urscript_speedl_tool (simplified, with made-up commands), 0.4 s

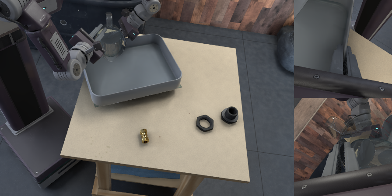R -98 726 814, 30 18 94, 76 55 -35, 9. L -72 925 936, -62 74 -27, -33 7 94, 4. Camera 978, 8 81 58, 100 -10 0

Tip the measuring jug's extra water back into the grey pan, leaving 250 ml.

right: speedl(in_tool([-0.001, 0.004, -0.004, 0.04, 0.04, 0.04]), a=5)
right: rq_move(255)
left: speedl(in_tool([0.000, 0.000, 0.000, 0.00, 0.00, 0.00]), a=5)
left: rq_move(255)
